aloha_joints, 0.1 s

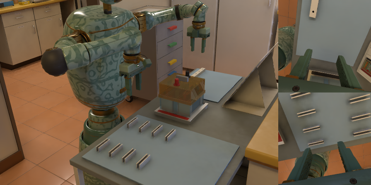R joints 114 57 -91 129 -116 115 35, 393 -225 219, 0 0 -100, -2 -100 0, 51. L joints 104 77 -79 123 143 -126 1, 402 354 220, 0 0 -100, 100 -1 0, 49. Torso joints 261. Base. Camera 1043 -1094 725, -53 73 -43, 82 57 -5
[1.807, 1.337, -1.374, 2.139, 2.489, -2.208, 0.016, 0.44, 1.994, 0.997, -1.582, 2.246, -2.025, 2.010, 0.606, 0.46, 0.261, 0.000, 0.000, 0.000]

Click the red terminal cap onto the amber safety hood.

done
